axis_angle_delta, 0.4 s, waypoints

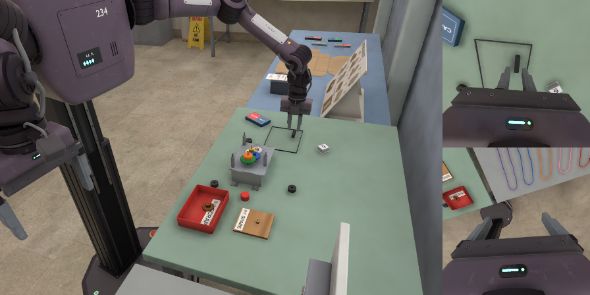R 417 -357 360, 0 0 -100, 0 -100 0, 110. L 493 522 47, 0 0 -100, 98 21 0, 24. Base. Camera 845 -512 711, -46 68 -58, 85 53 -5

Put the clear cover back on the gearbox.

right position: 0.0 0.0 0.0; rotation: 0.62 -0.76 -0.19 0.1
left position: 0.1 -0.1 -2.8; rotation: 0.58 -0.77 0.26 0.3
base: 0.0 0.0 0.0
